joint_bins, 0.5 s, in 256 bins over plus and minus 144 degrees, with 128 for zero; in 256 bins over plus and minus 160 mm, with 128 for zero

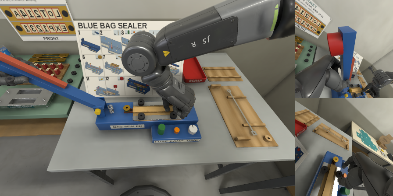R joints 136 13 -118 107 -58 102 4, 393 -115 107, 1 0 -100, -27 -96 0, 18, tips 15 24 125, 15 70 126, 6 44 74, -10 40 66, -21 39 60. L joints 97 97 -83 117 164 -36 11, 432 269 243, -3 -99 -17, -100 3 0, 16, tips 14 -24 124, 15 -66 126, 6 -45 62, -10 -43 55, -22 -41 51. Torso joints 172. Base. Head -4 40. Camera 166 -4 447, 64 -6 -77, -7 -100 1

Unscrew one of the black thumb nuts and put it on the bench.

127 130 124 120 142 126 145 47 128 128 128 128 128 128 128 128 128 128 128 128 128 128 128 128 128 128 128 128 128 128 3 128 128 128 128 128 128 128 128 128 128 128 128 128 128 128 128 128 128 128 128 128
